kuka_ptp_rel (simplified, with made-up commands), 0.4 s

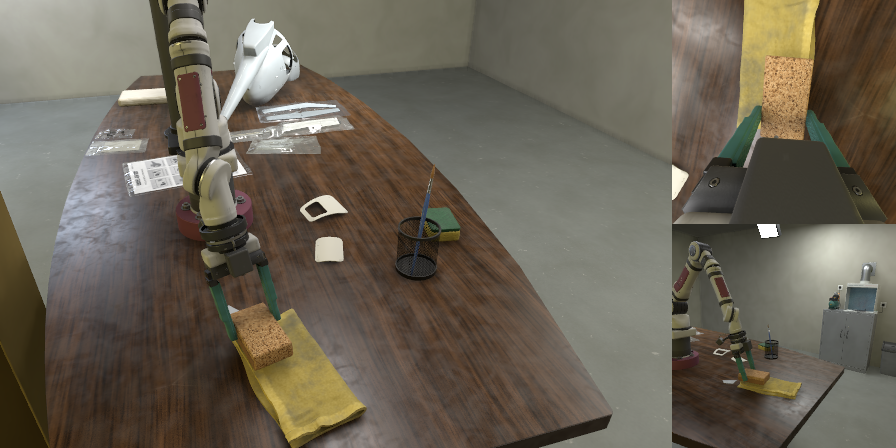R joints 91 36 113 24 21 -47, 31 -428 54, 15 -24 -96, -96 -25 -9, 63. Camera -9 -1053 603, 23 82 -52, 96 -27 0

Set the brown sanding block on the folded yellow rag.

PTP_REL {A1 0.57, A2 1.28, A3 1.18, A4 4.91, A5 -2.25, A6 -4.50}
GRIP(56.9)
